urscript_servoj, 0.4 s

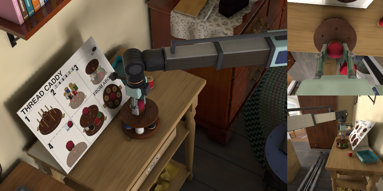R joints 48 96 157 157 0 -96 -144, 563 -573 866, 0 0 -100, -99 -11 0, 43. Torso joints 528. Camera 1448 109 2207, -53 -39 -75, -53 85 -7
servoj([0.8414, 1.6698, 0.157, 0.157, 0.0032, -1.6709, -2.5212])
rq_move(141)
set_torso([0.528])

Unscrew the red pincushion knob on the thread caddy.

servoj([0.8422, 1.6700, 0.157, 0.157, 0.0020, -1.6712, -2.9253])
rq_move(111)
